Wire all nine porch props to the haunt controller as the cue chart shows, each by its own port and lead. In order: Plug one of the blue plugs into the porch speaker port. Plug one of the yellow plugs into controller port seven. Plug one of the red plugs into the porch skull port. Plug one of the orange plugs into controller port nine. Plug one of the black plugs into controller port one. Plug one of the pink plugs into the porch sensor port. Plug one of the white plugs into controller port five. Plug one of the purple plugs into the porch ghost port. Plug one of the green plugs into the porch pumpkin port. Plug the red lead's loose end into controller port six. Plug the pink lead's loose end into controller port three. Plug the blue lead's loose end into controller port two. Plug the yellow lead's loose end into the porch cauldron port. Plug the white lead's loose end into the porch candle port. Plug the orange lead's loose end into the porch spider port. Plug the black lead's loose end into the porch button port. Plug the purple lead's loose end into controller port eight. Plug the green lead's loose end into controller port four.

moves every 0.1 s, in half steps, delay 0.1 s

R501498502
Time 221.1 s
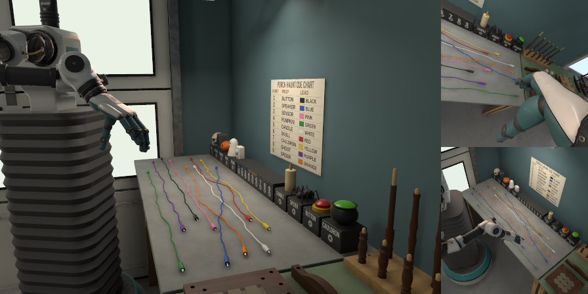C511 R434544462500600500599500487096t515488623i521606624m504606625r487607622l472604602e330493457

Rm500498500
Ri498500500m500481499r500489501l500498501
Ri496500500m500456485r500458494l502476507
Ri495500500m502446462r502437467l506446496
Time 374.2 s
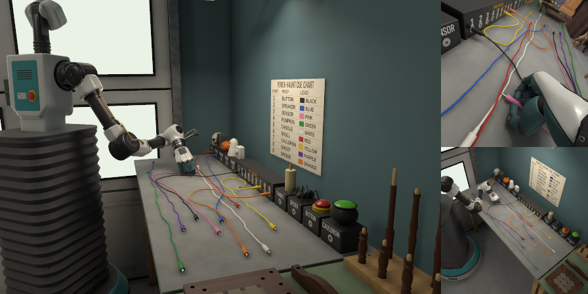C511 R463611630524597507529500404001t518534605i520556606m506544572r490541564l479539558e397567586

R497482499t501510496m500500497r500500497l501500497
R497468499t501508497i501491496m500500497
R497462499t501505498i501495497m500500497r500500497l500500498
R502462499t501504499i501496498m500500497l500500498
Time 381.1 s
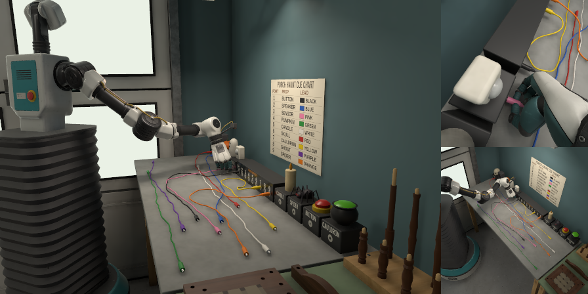C511 R505606632518590539526534410000t515537605i519556608m507545562r490543556l478542551e420547593

R510488508
R511488510
R512492509
R513492506
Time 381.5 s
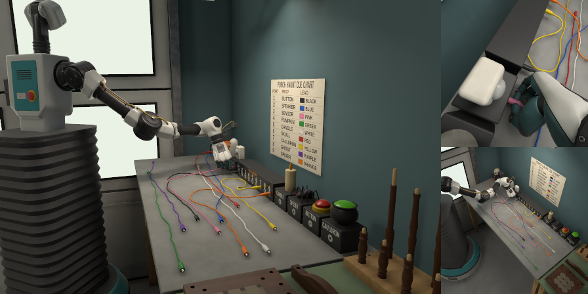C511 R506606632518590539525534409000t515537605i519556608m507545562r490543556l478542551e421548595

R515492505
R515490502
R515488505
R516488507
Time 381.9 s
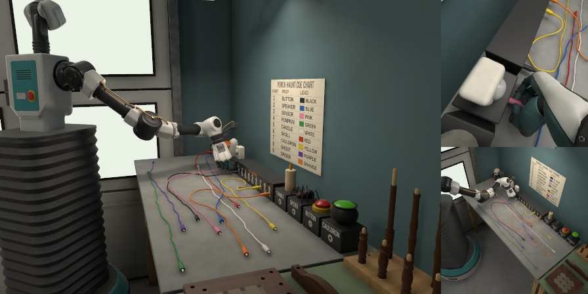C511 R506606632518590539526534409000t514537605i519556608m507545562r490543556l478542551e421547595

hold
hold
hold
R509492504500496500500t504512493i503487492
R504494502501496502500t501500500i500499500
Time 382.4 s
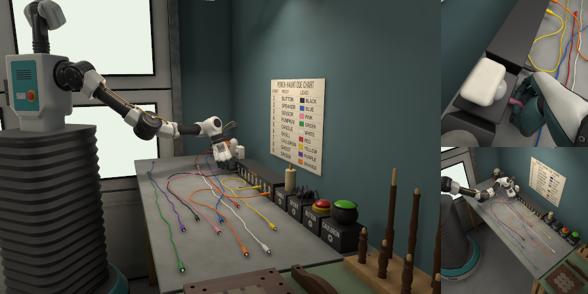C511 R506606632518590539525534409000t514537605i519556608m507545562r490543556l478542551e421547596

R498494501499496503500t500498500i500502500
R495498499499496503500t500496502i499503500
R492498498t501493500i499507499m500499503r500499502l500499501
R491496496499498503500t503493500i499507499m500499507r500497503l500498504
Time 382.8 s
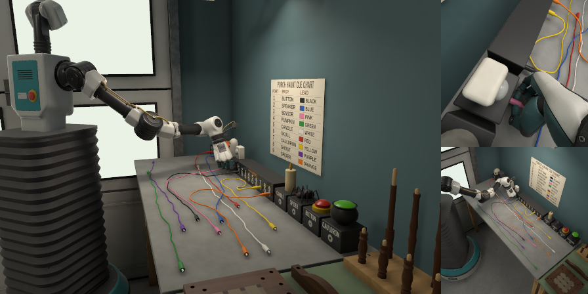C511 R506606632516591539527534410004t513533606i518559608m507545562r490543556l478542551e421547594

R486482497t504496500i500504499m500498507r500498506l500499503
R483472494t503500501m500500506r500499504l501498503
R476466491t501502501i500499501m500500505l501499504
R468470489r500500502
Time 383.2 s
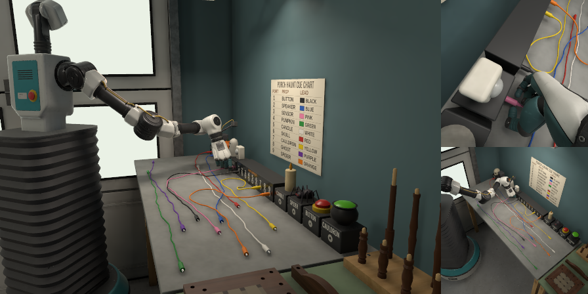C511 R504604632515591539527534410011t517528606i518565607m507543570r490540562l478540555e421546591

R457472486t500501500i500499500r500500502l500501503
R446474483r500500502l500500502
R446480483m500500501r500500502
R455484487r500500502
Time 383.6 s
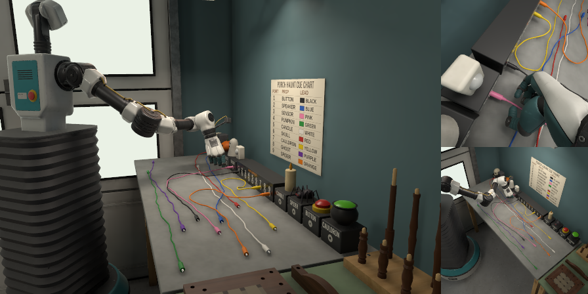C511 R496599628515591539527534410009t517530606i518564608m507543573r490540564l479539559e423541577

R475490494
hold
R497496499
hold
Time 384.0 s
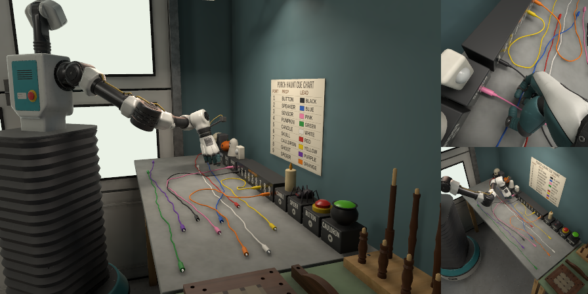C511 R491597627515591539527534410009t517530606i518564608m507543574r490540566l479539560e425535570

hold
hold
R481496511500488500500i500501500
R465496523500476500500
R451496534499466498500
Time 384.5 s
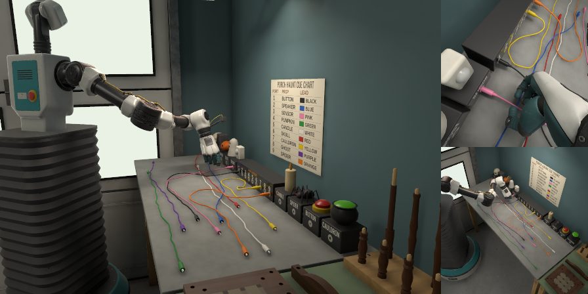C511 R491597628514591539529534411009t517530606i518564608m507543574r490540566l479539560e425534569

R445496537499462498500
R442496539497460499500
R442496539498460501500
R443498541498460501500
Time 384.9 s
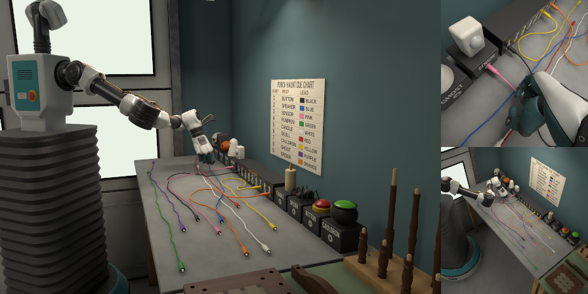C511 R480597635505591540550533420009t517530606i518565608m507543574r490540566l479539560e424533566

R443498541499460498500
R443498541499462498500
R445496540500462500500
R453496535498468501500
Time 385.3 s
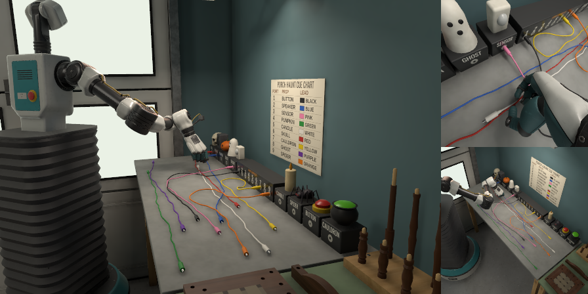C511 R469597642495592539570532436009t517530606i518565608m507543574r490540566l479539560e421538565

R461498528498474501500
R477498516500486500500
hold
hold
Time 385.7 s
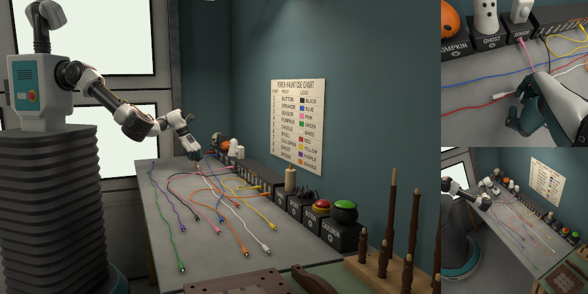C511 R461597648487592537580532449009t517530606i518565608m507543574r490540566l479539560e417544567

R498498501500500500500
hold
hold
B498503505
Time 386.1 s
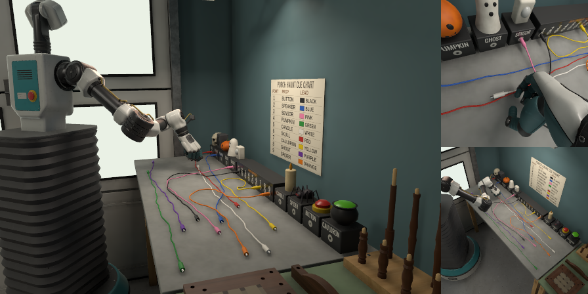C511 R461597648487592537580532449009t517530606i518565608m507543574r490540566l479539560e417544567

B494510519
B488520536
R493492500 B484525546
B484525545
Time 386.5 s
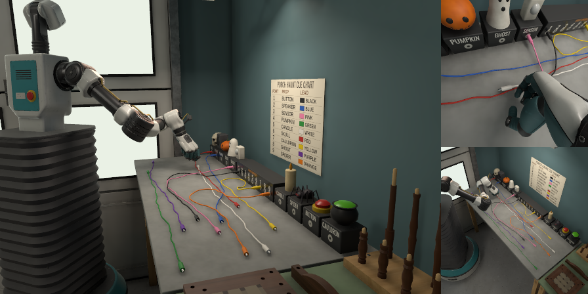C511 R458598652486592537582532452009t517530606i518565608m507543574r490540566l479539560e414544571

B488518533
hold
hold
R508504502
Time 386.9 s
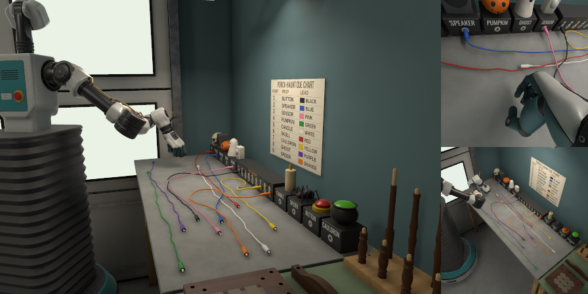C511 R439596666483592535587531461009t517530606i518565608m507543574r490540566l479539560e408544579

hold
hold
hold
hold
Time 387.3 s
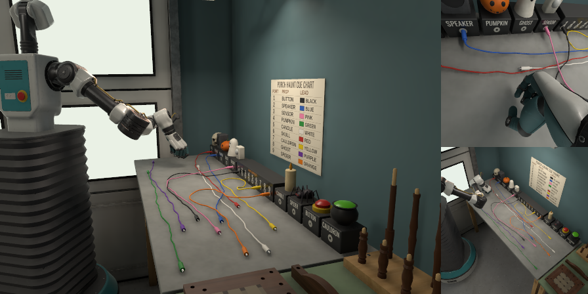C511 R442598666482592535586532461009t517530606i518565608m507543574r490540566l479539560e409544579

hold
hold
hold
hold
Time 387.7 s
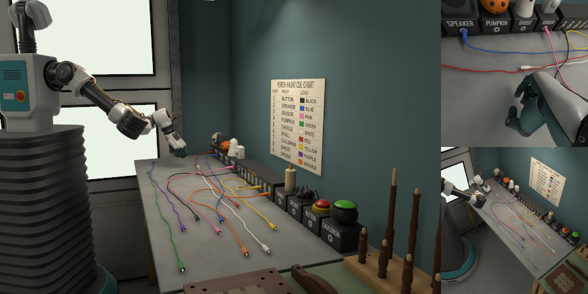C511 R441597666482592535586532461009t517530606i518565608m507543574r490540566l479539560e409544579

R479498508500490496500
R461500516499478491500
R442504523499468487500
R438504525500466484500
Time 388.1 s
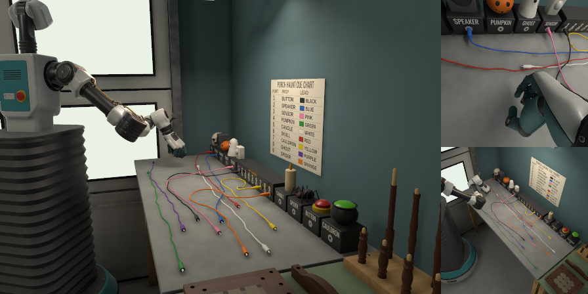C511 R439597666482592534588530464009t517530606i518565608m507543574r490540566l479539560e406547579

R437506526500464484500
R438504528500464484500
R437506526500464484500
R437506526500464484500
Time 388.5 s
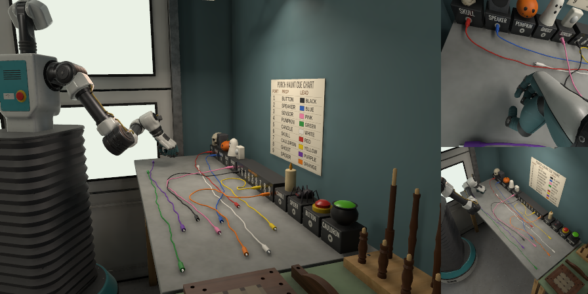C511 R426599671484594529597520489009t517530606i518565608m507543574r490540566l479539560e391561582

R438506525500464484500
R438504525498464485500
R438504525499464487500
R438504525501464486500
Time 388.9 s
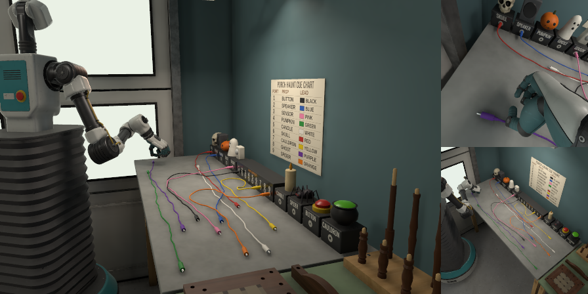C511 R415600676488596525599509513009t517530606i518565608m507543574r490540566l479539560e374571585

R448504522501470486500
R456504517500476488500
R476502510500486496500
hold
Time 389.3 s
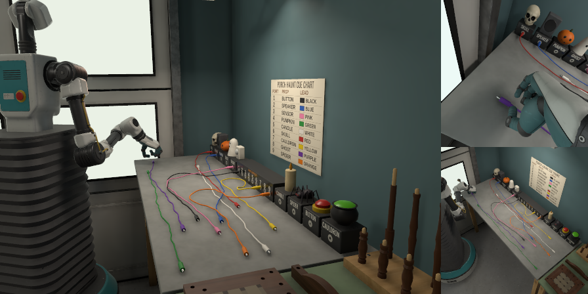C511 R404602680492597523594500533009t517530606i518565608m507543574r490540566l479539560e360576587

R498498501
R498498501500500500500
hold
hold
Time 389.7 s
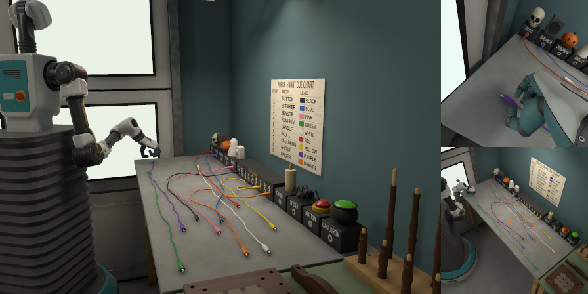C511 R403602681491597522594500535009t517530606i518565608m507543574r490540566l479539560e359576587

hold
R497492514500494500500t501501500
R495486531498488501500t501500500i500499500
R493480546497484502500
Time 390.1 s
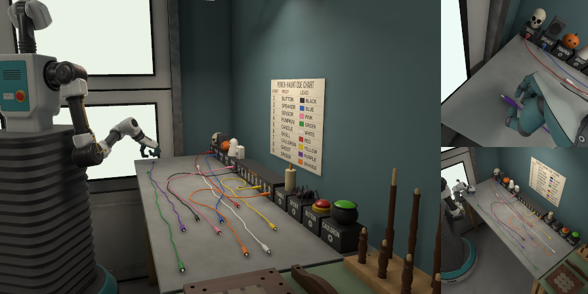C511 R403601682491597522593500538009t518530606i518565608m507543574r490540566l479539560e359576588

R491480552495482503500
R492482545498484504500
R494484534499488503500
R496490516
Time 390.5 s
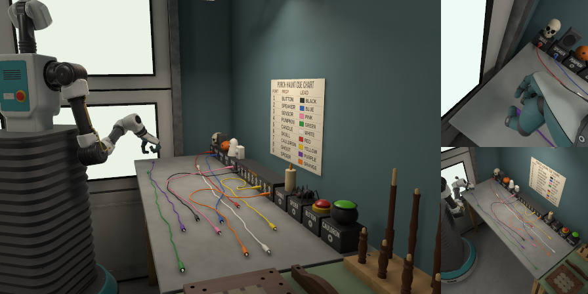C511 R402599690487597519588503547008t518530606i518564608m507543574r490540566l479539560e360577598

R497494507500496500500
hold
hold
B500500499
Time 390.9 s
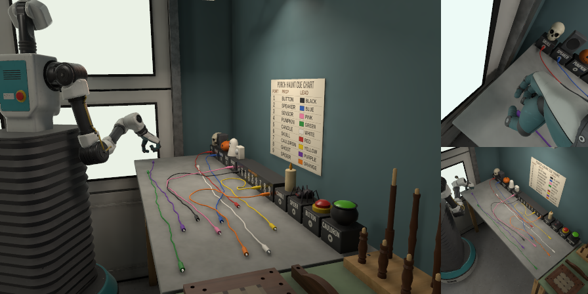C511 R401598692486597518587503550008t518530606i518564608m507543574r490540566l479539560e361577600

B501496492
B503490478
B506482461
B508476447
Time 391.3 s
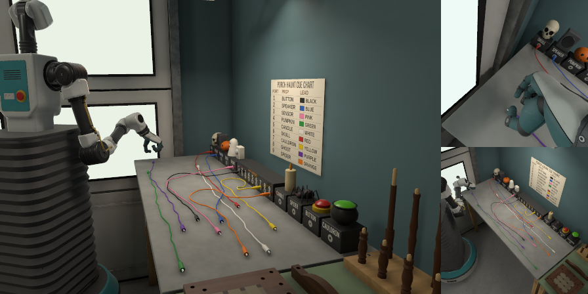C511 R405597690487597519588503547008t518530606i518564608m507543574r490540566l479539560e362577598

B509471436
B509468431
B509467428
B509468430
